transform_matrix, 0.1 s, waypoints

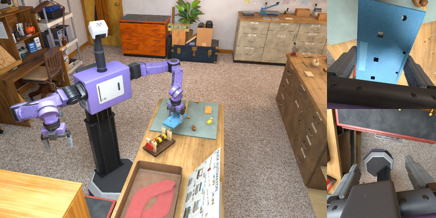R 418 -481 333, 0 0 -100, -57 -82 0, 94. L 478 257 155, 0 1 -100, 98 18 0, 92. Base. Camera 1393 -713 1130, -60 57 -56, 69 72 -1
right matrix: 0.823 -0.568 0.001 0.418 -0.568 -0.823 0.002 -0.481 0.000 -0.002 -1.000 0.333; gripper: 0.094
left matrix: -0.179 0.984 0.001 0.478 0.984 0.179 0.006 0.257 0.006 0.002 -1.000 0.155; gripper: 0.092
base: 0.000 0.000 0.000

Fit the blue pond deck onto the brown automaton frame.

right matrix: 0.823 -0.568 0.001 0.418 -0.568 -0.823 0.003 -0.482 -0.001 -0.003 -1.000 0.334
left matrix: -0.118 0.993 0.000 0.488 0.993 0.118 -0.002 0.151 -0.002 -0.001 -1.000 0.165; gripper: 0.082
base: 0.000 0.000 -0.001
